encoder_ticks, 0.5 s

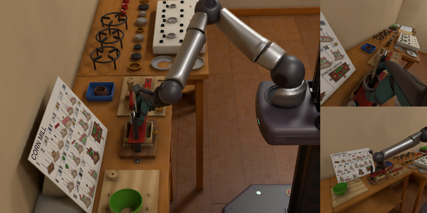R joints 34 65 73 108 -110 89 163, 586 25 122, 45 9 -89, 19 -98 0, 49, tips 14 14 124, 24 78 125, 6 78 125, -10 43 56, -22 42 51. Torso joints 675. Base. Camera 390 1398 1279, 6 -78 -63, -100 -4 -5
2437,2793,2873,3273,794,3061,3901,49,14,14,124,24,78,125,6,78,125,-10,43,56,-22,42,51,675,0,0,2048

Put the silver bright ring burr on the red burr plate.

2433,2800,2868,3266,798,3059,3894,34,16,32,122,23,70,124,6,69,123,-10,44,55,-21,41,52,675,0,0,2048
